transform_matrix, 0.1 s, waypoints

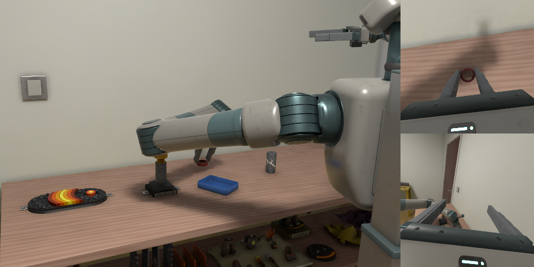R 557 -9 543, 26 96 -7, 96 -26 8, 128. L 697 368 49, 50 15 -85, 29 -96 0, 45. Base. Camera -807 608 552, 96 -15 -25, -15 -99 2
right matrix: -0.056 0.964 0.261 0.557 0.089 -0.256 0.963 -0.009 0.994 0.077 -0.071 0.543; gripper: 0.128
left matrix: 0.814 0.291 0.502 0.697 0.250 -0.957 0.149 0.368 0.524 0.004 -0.852 0.049; gripper: 0.045
base: 0.000 0.000 0.000

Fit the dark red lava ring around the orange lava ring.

right matrix: -0.057 0.963 0.262 0.557 0.088 -0.256 0.963 -0.009 0.994 0.078 -0.071 0.543
left matrix: 0.812 0.297 0.502 0.698 0.254 -0.955 0.154 0.384 0.525 0.002 -0.851 0.068; gripper: 0.039
base: 0.000 0.001 0.000
